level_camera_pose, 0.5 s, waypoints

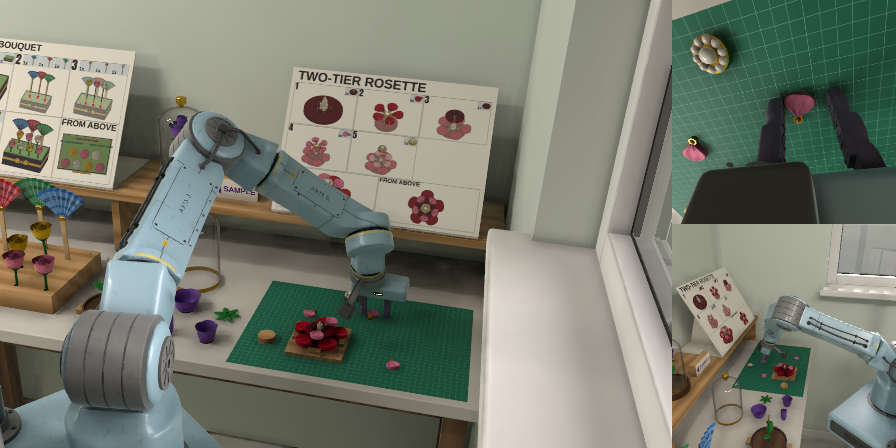R 99 760 1243, 6 96 28, 97 0 -23, 34. Camera 775, 2 42 91, 100 -5 0
R525690561506596528597500477034

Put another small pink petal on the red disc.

R525690561506596528597500477019
